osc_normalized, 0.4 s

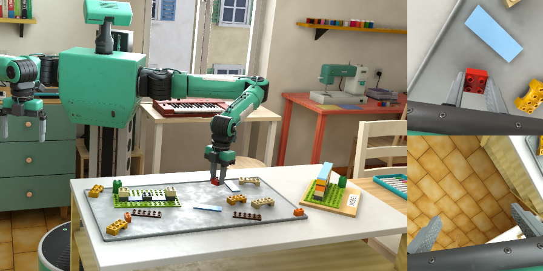R 633 -86 1000, 0 0 -100, 0 100 0, 110. L 383 536 828, 1 0 -100, 60 80 1, 31. Base. Camera 2073 570 1514, -95 -6 -29, -9 99 9

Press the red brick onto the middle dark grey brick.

[0.000, 0.000, 0.000, 0.000, 0.000, 0.000, -1.00, 0.264, -0.351, 0.284, 0.009, 0.006, -0.257, 0.98, 0.000, 0.000, 0.000]
